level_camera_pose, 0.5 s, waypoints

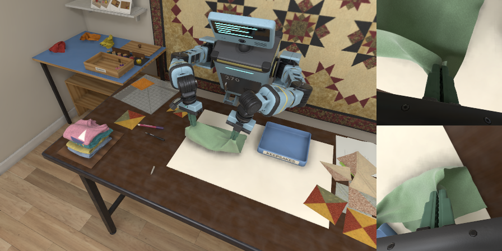R 15 784 869, 14 98 -13, -70 19 69, 2. L 196 790 781, -19 98 6, 87 20 -45, 2. Base. Camera 900, -1 68 74, 100 1 0
R504696467514598487430519569002 L549697445481598506587520455002 B500500500

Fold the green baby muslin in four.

R507698477514599494428515568005 L554699456485599509589517458000
